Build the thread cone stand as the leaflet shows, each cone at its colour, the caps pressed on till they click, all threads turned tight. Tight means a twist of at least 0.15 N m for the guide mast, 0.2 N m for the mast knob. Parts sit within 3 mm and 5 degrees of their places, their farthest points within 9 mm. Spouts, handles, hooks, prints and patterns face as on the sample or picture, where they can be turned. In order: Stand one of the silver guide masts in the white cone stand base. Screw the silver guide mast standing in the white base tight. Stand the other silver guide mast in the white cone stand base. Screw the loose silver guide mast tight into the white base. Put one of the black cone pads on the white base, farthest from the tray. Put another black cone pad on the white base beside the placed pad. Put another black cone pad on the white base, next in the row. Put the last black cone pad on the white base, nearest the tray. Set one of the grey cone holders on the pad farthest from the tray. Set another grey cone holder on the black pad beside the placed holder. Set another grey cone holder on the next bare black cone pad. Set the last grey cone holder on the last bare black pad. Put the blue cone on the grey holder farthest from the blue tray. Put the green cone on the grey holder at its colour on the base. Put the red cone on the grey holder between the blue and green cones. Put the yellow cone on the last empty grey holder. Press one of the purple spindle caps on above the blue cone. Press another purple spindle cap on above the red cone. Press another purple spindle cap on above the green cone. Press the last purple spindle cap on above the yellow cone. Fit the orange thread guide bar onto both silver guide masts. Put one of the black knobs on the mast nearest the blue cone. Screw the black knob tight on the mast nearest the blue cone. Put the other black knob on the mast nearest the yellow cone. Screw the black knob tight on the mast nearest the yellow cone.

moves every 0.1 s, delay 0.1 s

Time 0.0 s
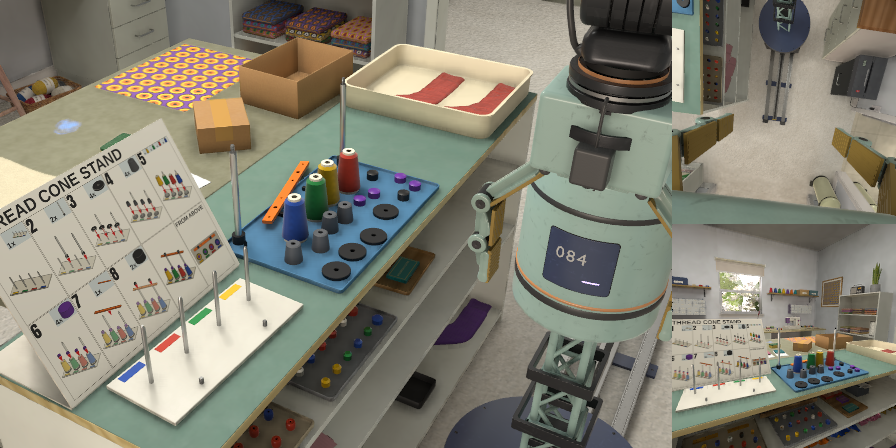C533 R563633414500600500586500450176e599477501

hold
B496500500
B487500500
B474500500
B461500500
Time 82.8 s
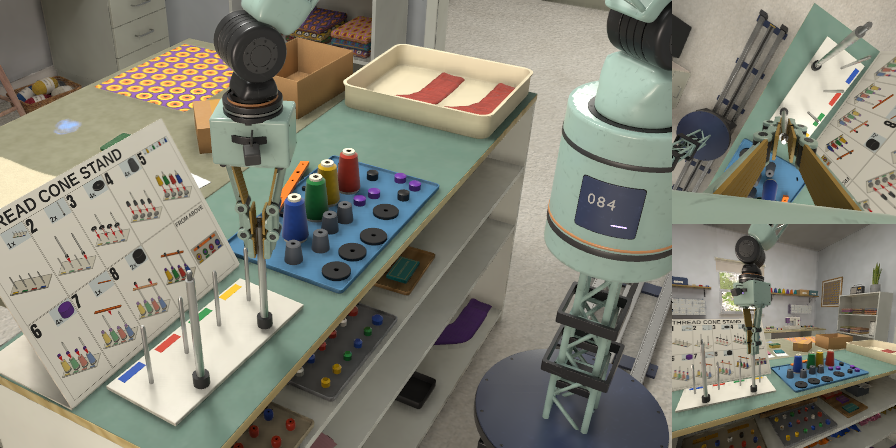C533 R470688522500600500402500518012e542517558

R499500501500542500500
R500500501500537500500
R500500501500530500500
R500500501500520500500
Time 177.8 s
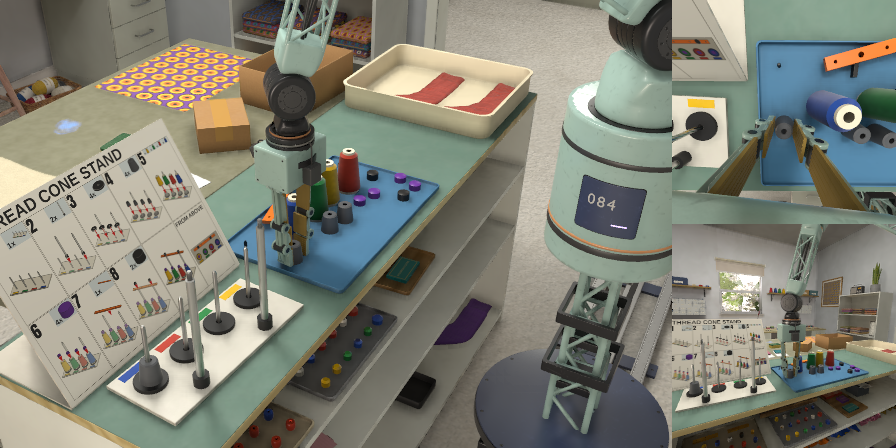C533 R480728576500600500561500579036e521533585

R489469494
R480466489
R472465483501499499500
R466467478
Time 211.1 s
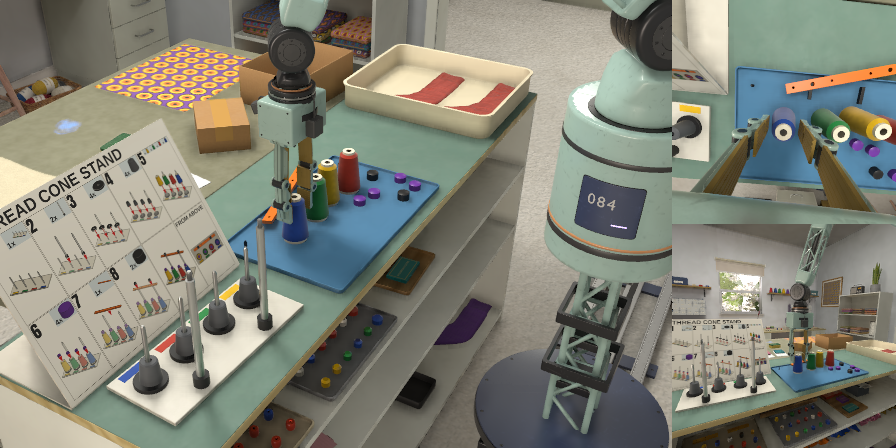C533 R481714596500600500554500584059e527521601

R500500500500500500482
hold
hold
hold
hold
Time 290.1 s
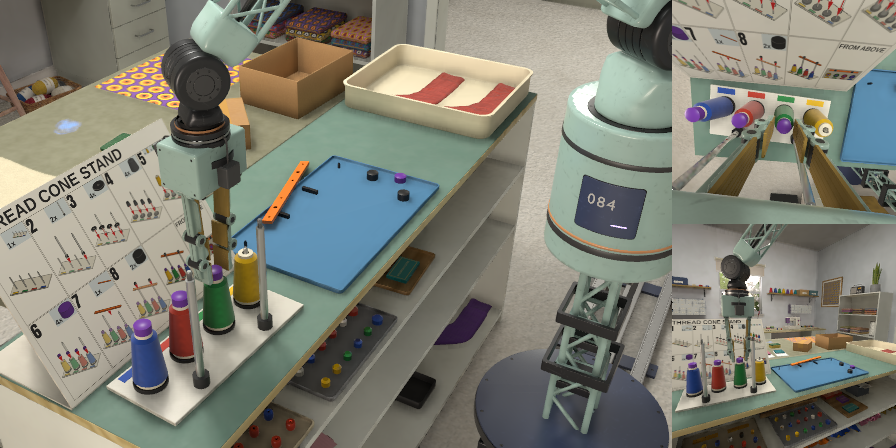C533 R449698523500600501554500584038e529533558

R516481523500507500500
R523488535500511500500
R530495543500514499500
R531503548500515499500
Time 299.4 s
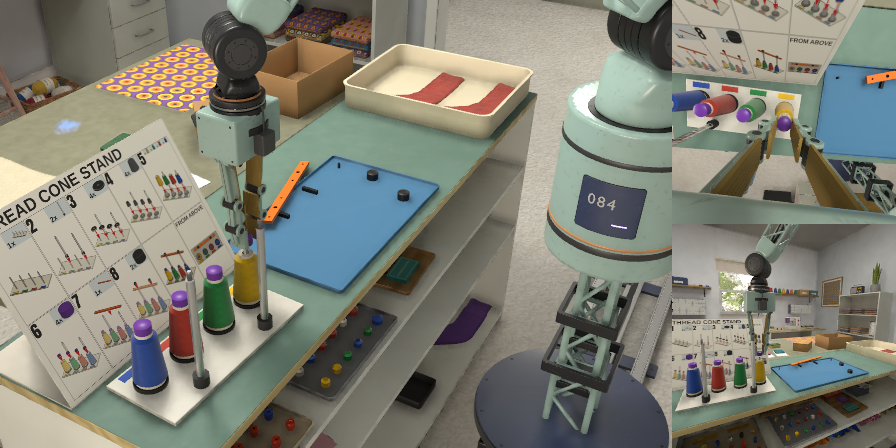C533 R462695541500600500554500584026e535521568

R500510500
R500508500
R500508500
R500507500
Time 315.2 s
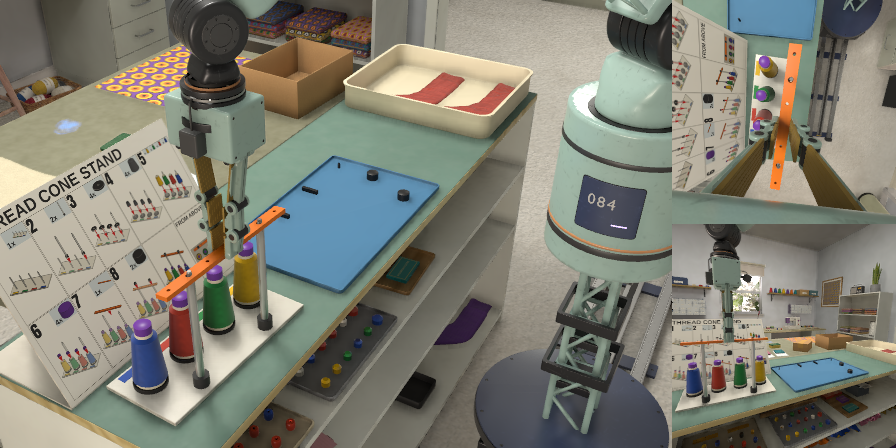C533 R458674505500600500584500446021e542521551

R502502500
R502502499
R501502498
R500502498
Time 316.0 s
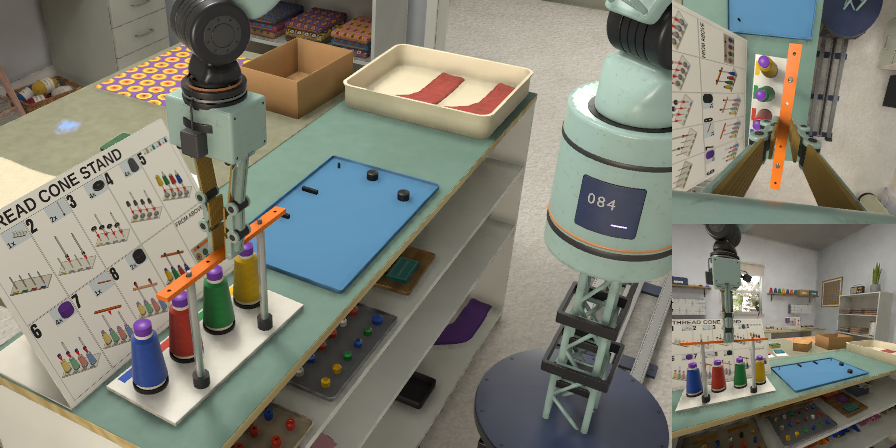C533 R458674504499600500584501446021e543521551

R498502497
R497502497
R497502498
R498502500
R499502501
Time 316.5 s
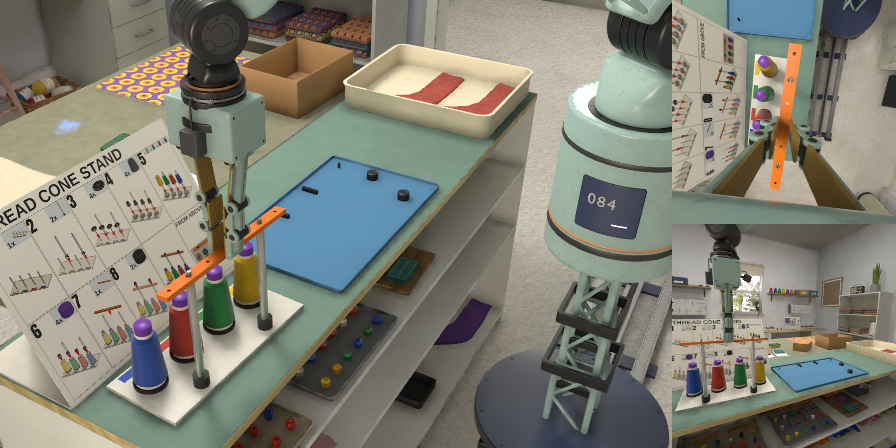C533 R458674504500600500584500446021e542521551

R501502502501501500500
R502502502
R502502501
hold
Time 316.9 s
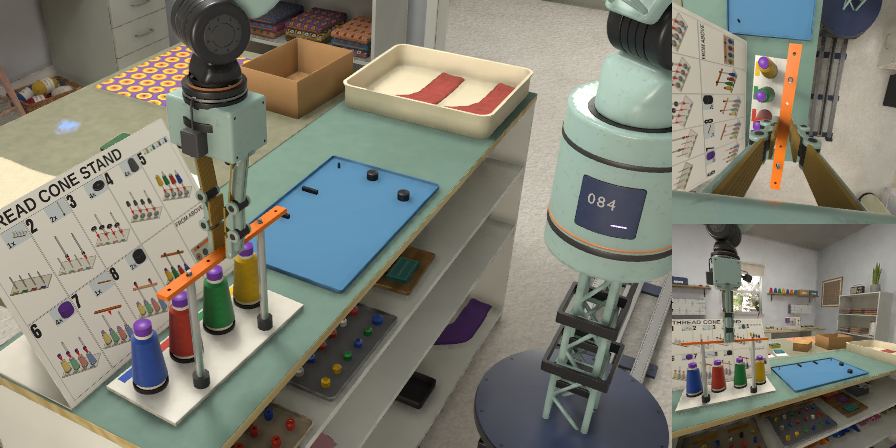C533 R459674505499600500584501445021e543521551

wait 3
R500502502
hold
R500502503
R500502503
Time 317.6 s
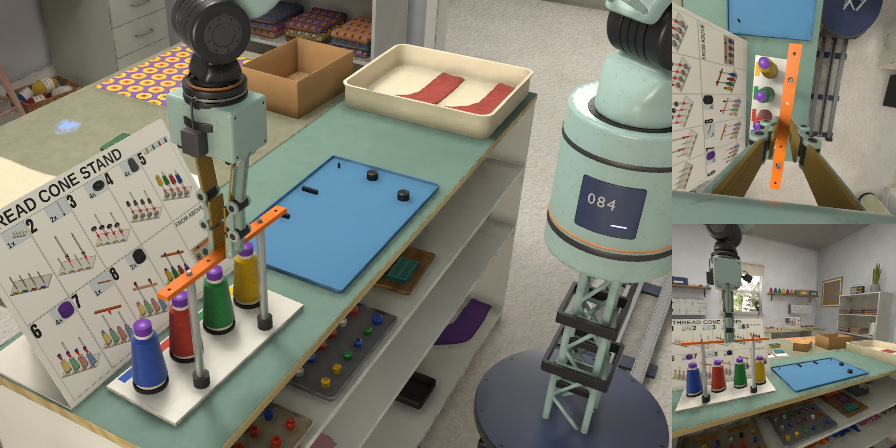C533 R459674505499600500584501446021e543521552

R500502504
R501502505
hold
R502502503500500500500
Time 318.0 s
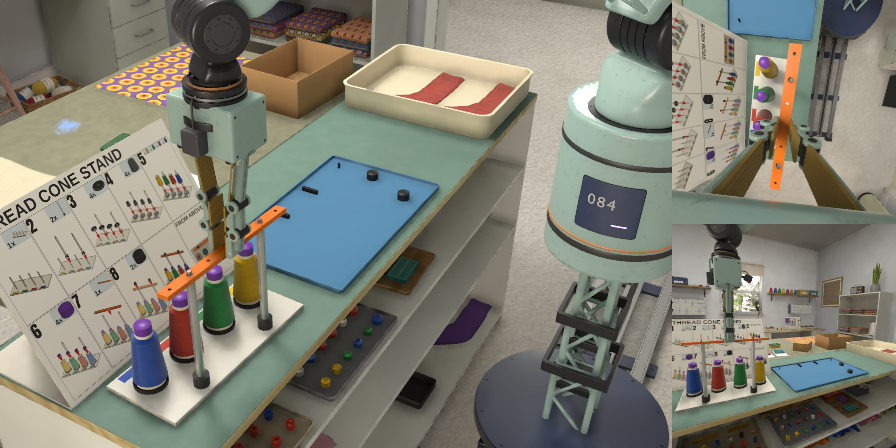C533 R458674505499600500584500446021e543520552

R501502501499499500500
R501502500
R500501499499499500500
R500500498
R499499498499500500500
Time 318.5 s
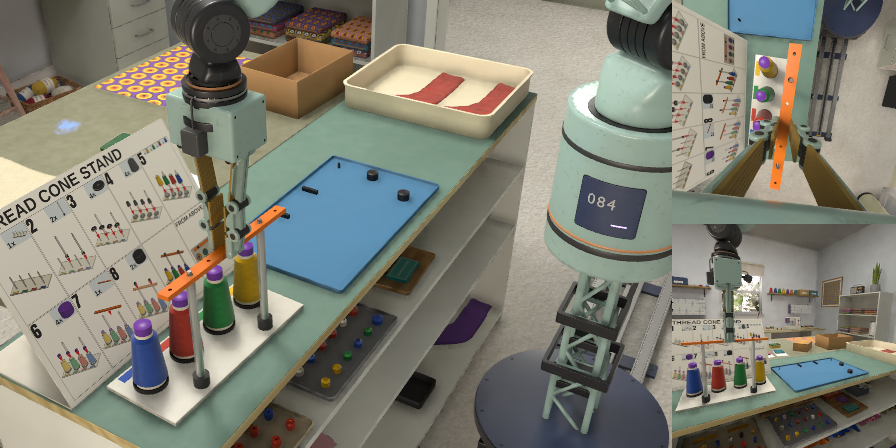C533 R459674505499600499584500446021e543521552

R499499498499502501500
R500501499
R500502499
R500503499500500500500
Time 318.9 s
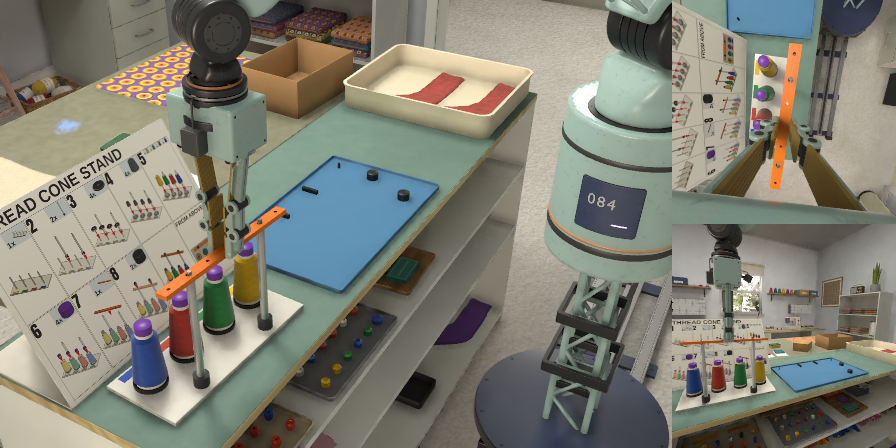C533 R458674504499600499584500446021e543520552

hold
R499502498499499500500
R499502496
hold
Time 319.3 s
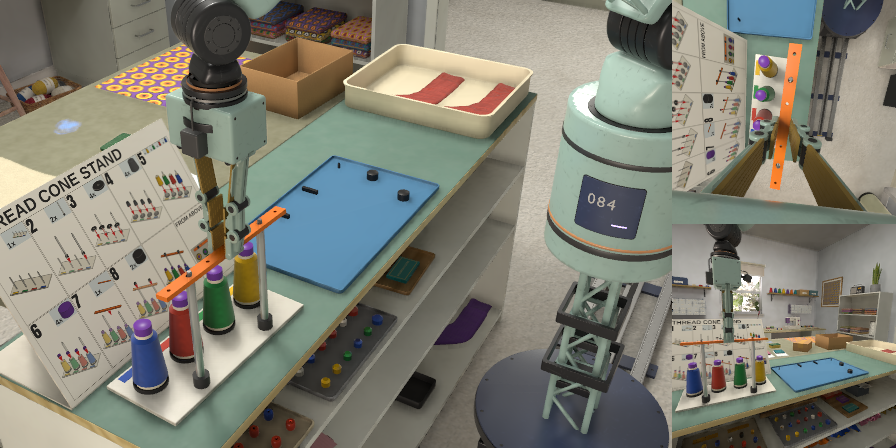C533 R458674504499600500584501446021e543521551

R498502497
R498502499
R499502500500500500500
hold
R500501500
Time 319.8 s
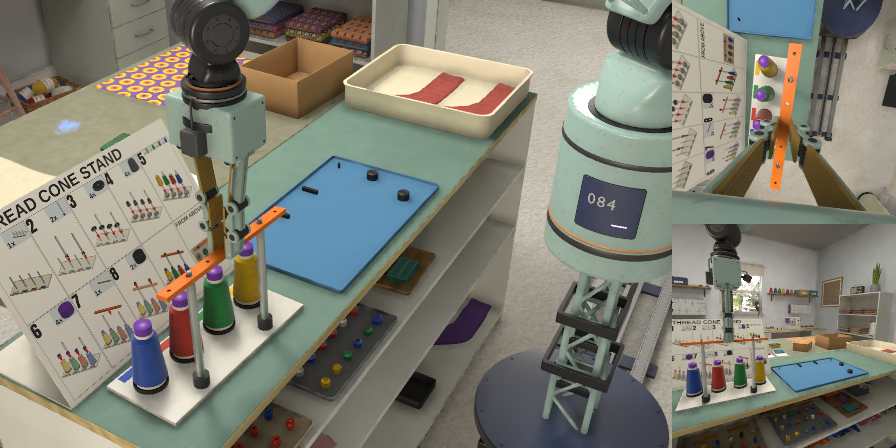C533 R458674504499600500584500446021e543521551

R500499501500501500500
R501498501
R501499501
R501501501
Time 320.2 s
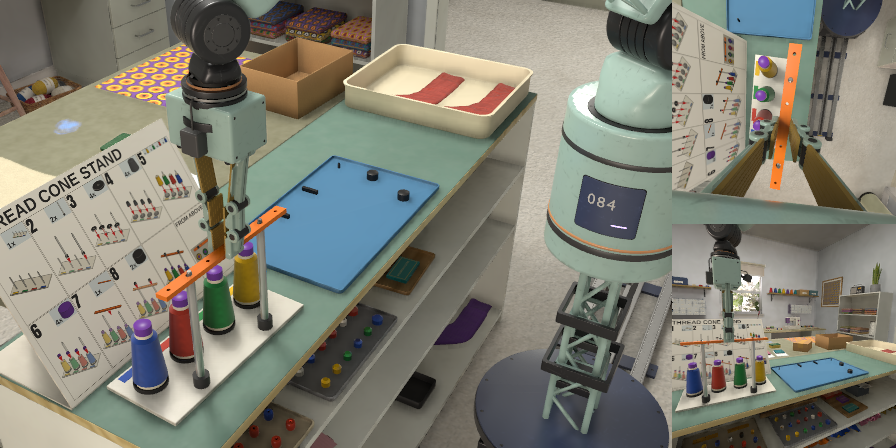C533 R458674505499600500584501445021e543520551

R500503501
R500503500
R500503500500499500500
hold
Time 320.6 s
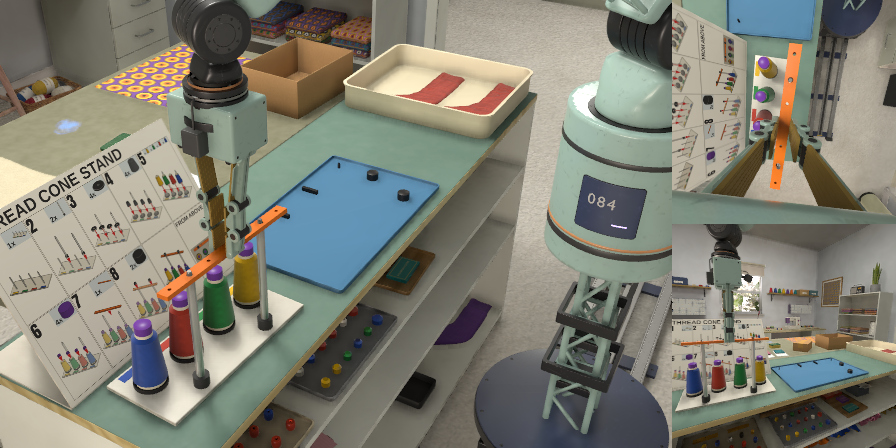C533 R459674505499600500584501446021e543521551

R503502502500499500500
R504502503
R505502503
R505502502
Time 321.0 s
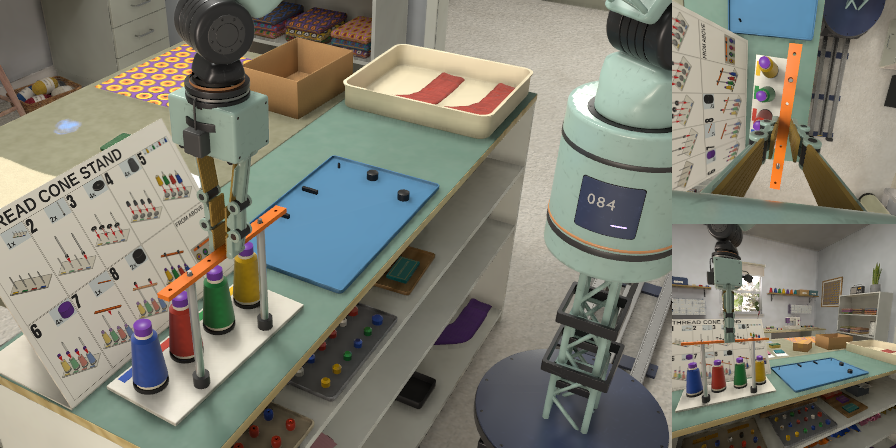C533 R459674505498600500584502446021e543520552

R503500501
R501499500
R499499499
R498500499
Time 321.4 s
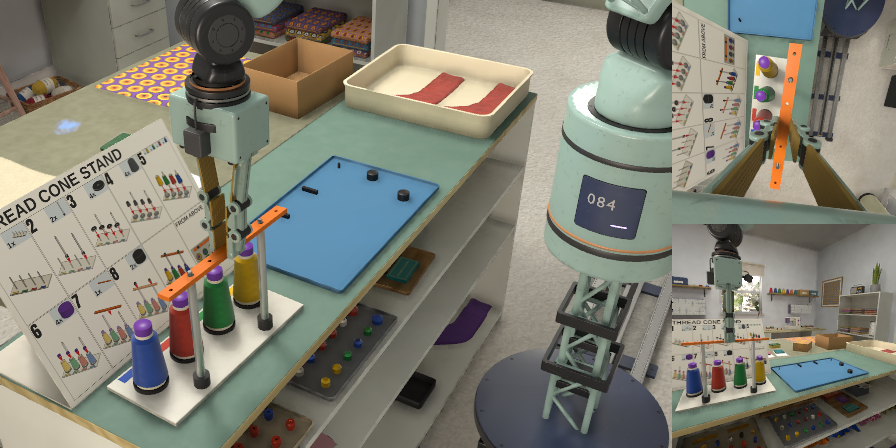C533 R459674505499600500584501446021e544520551

R498501499500501500500
R499503500
hold
hold
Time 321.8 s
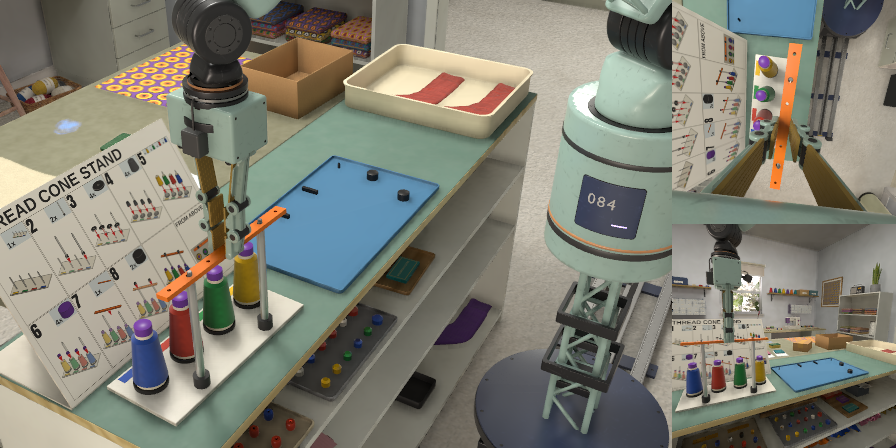C533 R458674504499600500584501446021e543521551

hold
R500502500500499500500
hold
hold
R501502499
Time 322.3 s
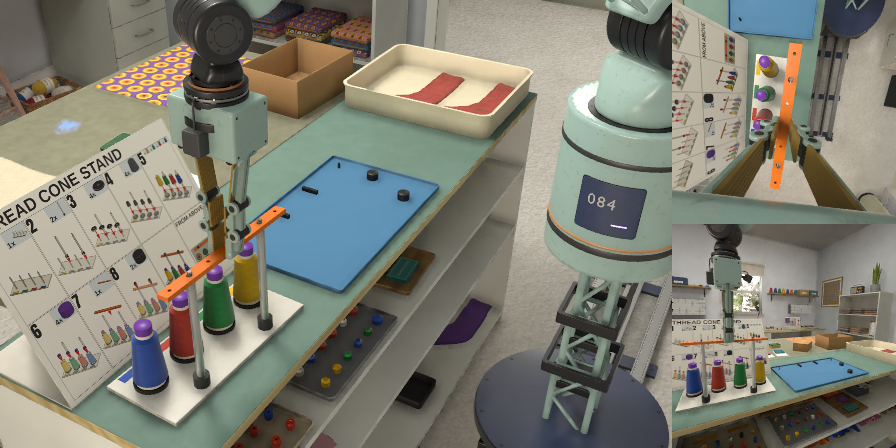C533 R458674504498600500584501446021e543520551

R501502498
hold
R500502498
R500502497
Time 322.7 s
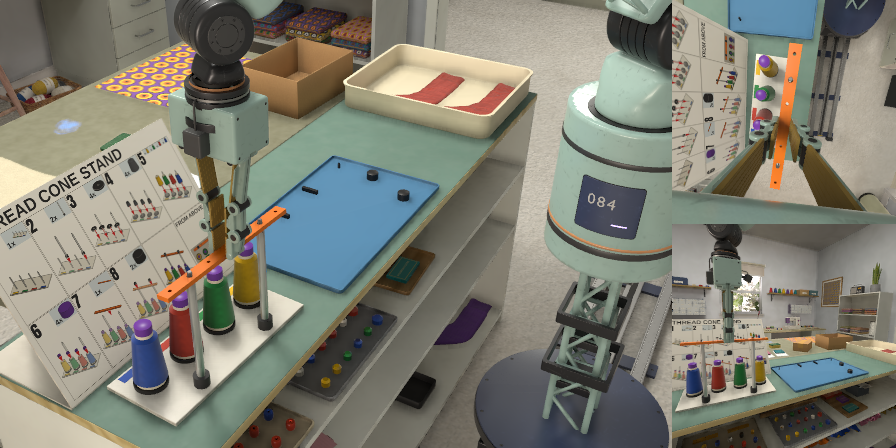C533 R459674504498600500584501446021e543520551

hold
R500502496
R500502495
R500501495
R500500496
R499499499
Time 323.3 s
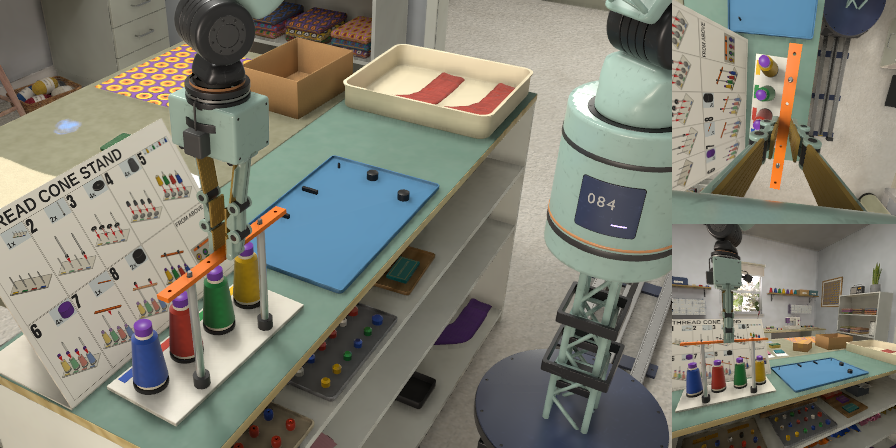C533 R459674504498600500584502446021e543520551

R499499501500500499500
R500500502500501499500
R500502501500502500500
R500503500500502500500
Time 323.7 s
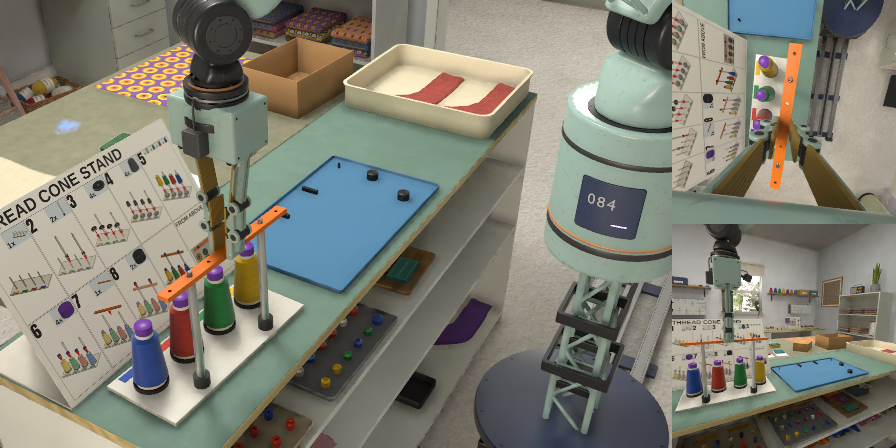C533 R459674504499600500584501446021e543520551

hold
R500502500500499499500
R500502501500498499500
R500502501500497499500
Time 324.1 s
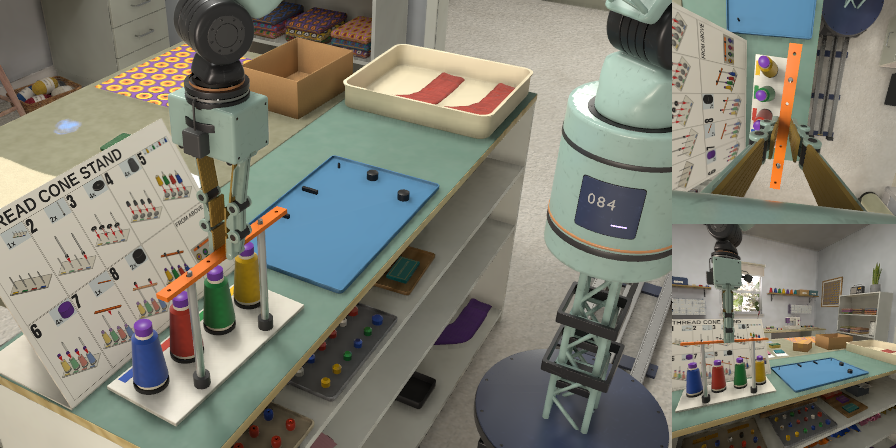C533 R459674504498600500584501446021e543520551

R500502500501497500500
hold
R499502499
R497502499
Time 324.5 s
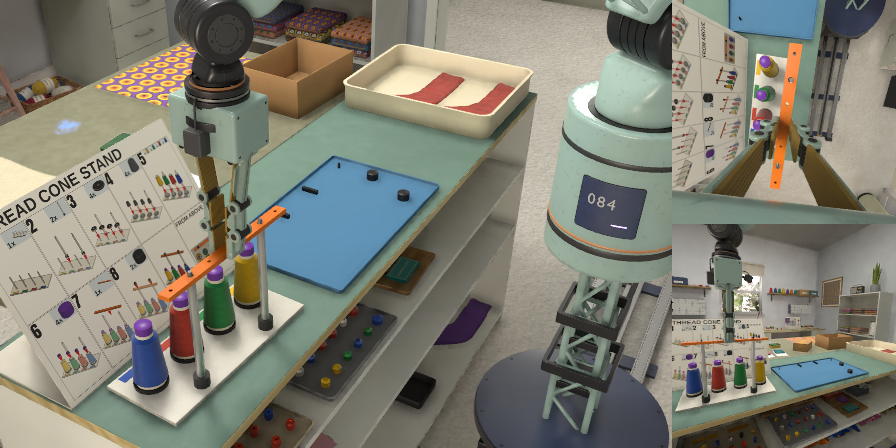C533 R459674505498600500585501447021e543520551

hold
R496502499
R496502499
R495502500
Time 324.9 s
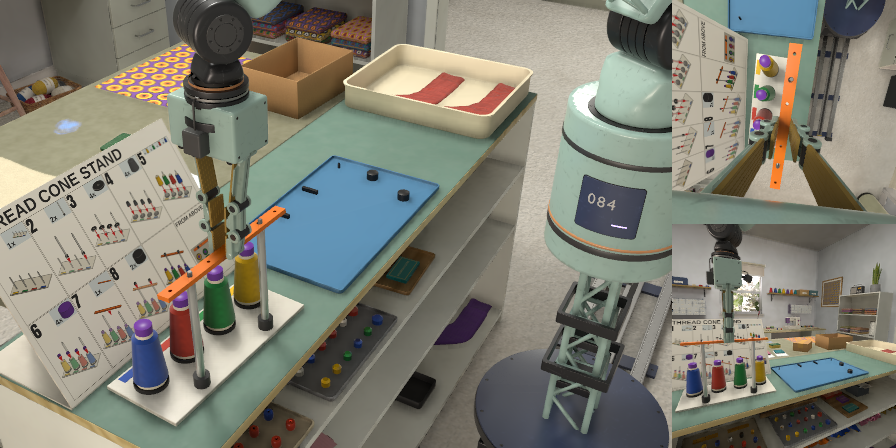C533 R459674504499600499585501447021e543520551

R496502500501500500500
R497503500501504500500
R499502500501506500500
R501502500501507500500
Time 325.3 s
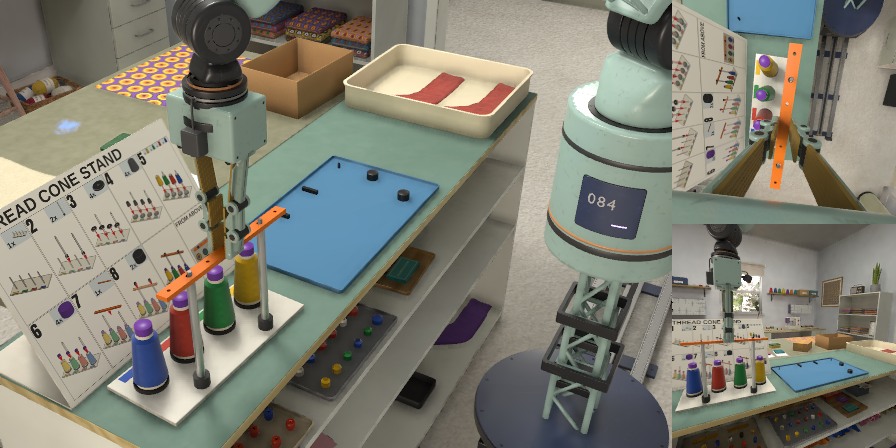C533 R458674504499600499584501446021e543521551

R502502501501503500500
R503502501501497499500
R503502501500492499500
R501502500500491499500
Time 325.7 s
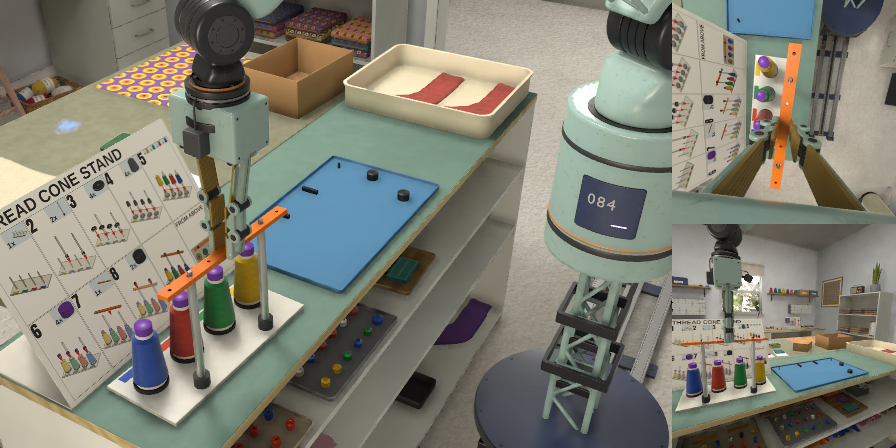C533 R459674504498600500584501446021e543520551

R501502500501493499500
R500502499501498499500
R500503500500502499500
hold
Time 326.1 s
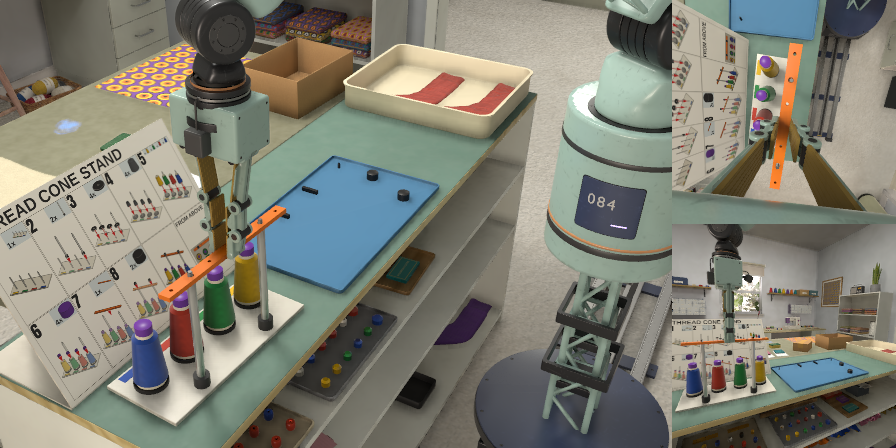C533 R459674505498600500585502447021e544520551

R499502500
R498502501
R497502502
hold
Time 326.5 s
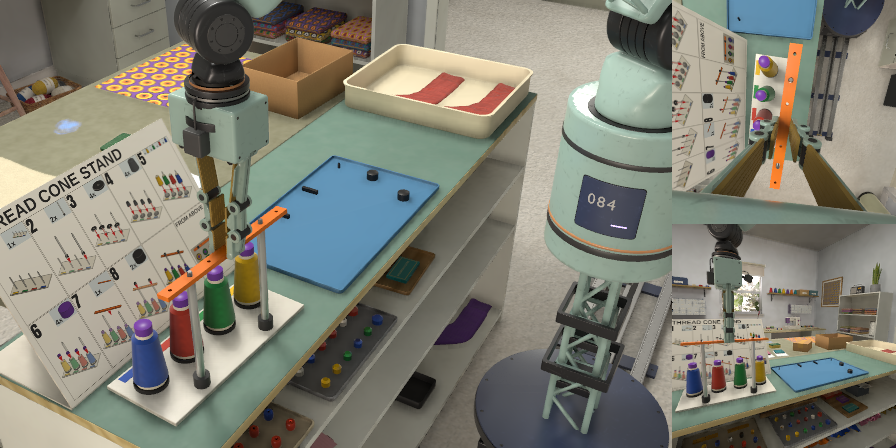C533 R459674505499600499584501446021e543520552

R498502502
R497502503
R497502504
R497502505
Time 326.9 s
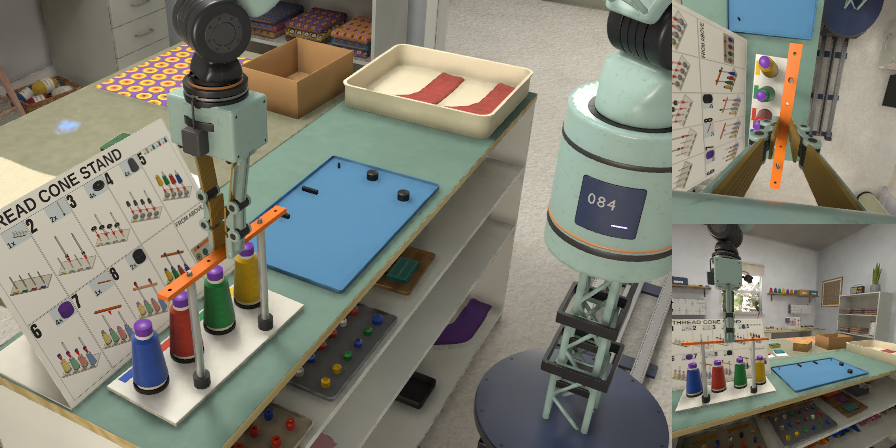C533 R459674505499600499584500446021e543520552

R498502504
R500503502
R501503500501499500500
R501502500
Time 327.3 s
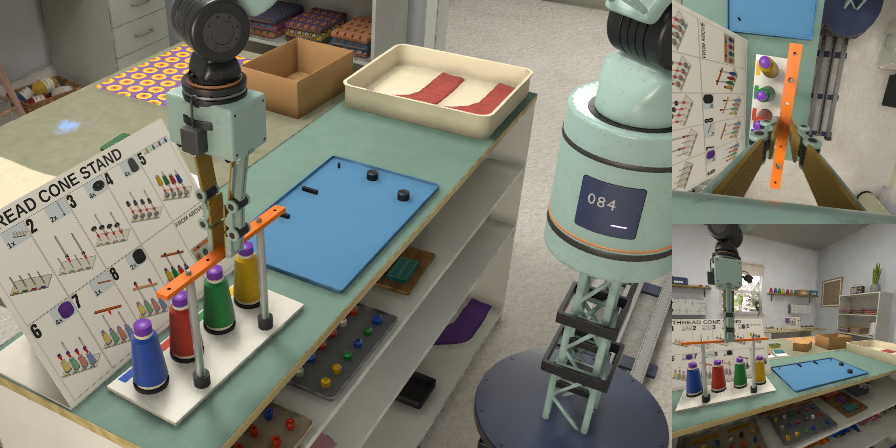C533 R458674505499600499584500446021e543520552

R499501501501499500500
R499502502
R499502501501501500500
R499503500501502500500
R500503500501504500500
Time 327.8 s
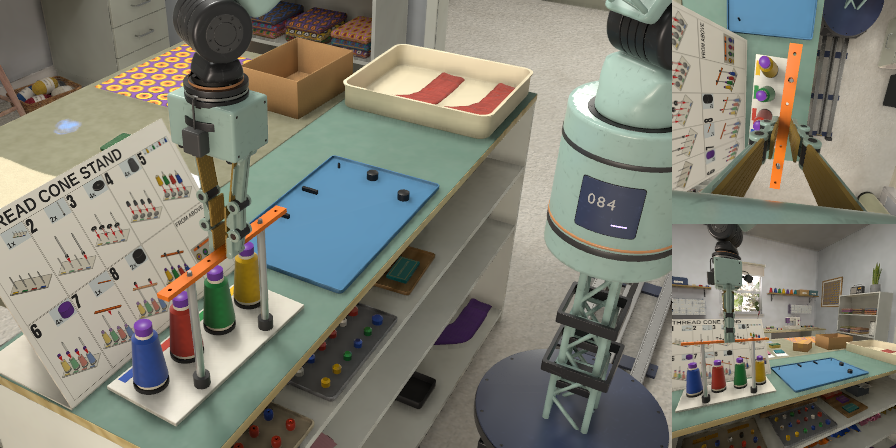C533 R459674505499600499584501446021e543520552

R499503500501503500500
R499502500501500499500
R500502500501497499500
R500502500501494499500
